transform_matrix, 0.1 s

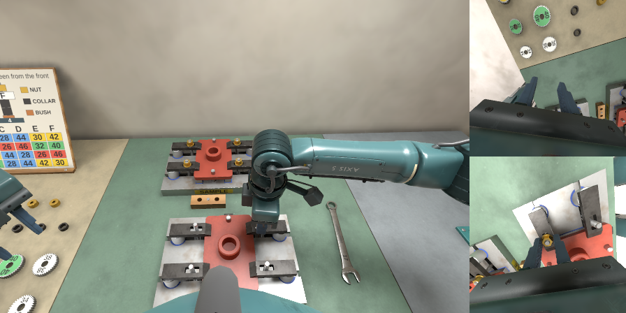R 378 -78 949, 0 -1 -100, -99 17 0, 24. L 319 355 1032, 0 0 -100, 86 -52 0, 41. Base. Camera 112 -4 1407, 72 -4 -69, -5 -100 0
right matrix: -0.166 -0.986 -0.003 0.378 -0.986 0.166 -0.005 -0.078 0.005 0.002 -1.000 0.949; gripper: 0.024
left matrix: 0.516 0.857 0.004 0.319 0.857 -0.516 -0.003 0.355 -0.001 0.005 -1.000 1.032; gripper: 0.041
base: 0.000 0.000 0.000

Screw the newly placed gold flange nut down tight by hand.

right matrix: 0.308 -0.951 0.001 0.378 -0.951 -0.308 -0.006 -0.079 0.006 0.001 -1.000 0.949
left matrix: 0.515 0.857 0.004 0.319 0.857 -0.515 -0.003 0.356 -0.001 0.005 -1.000 1.032
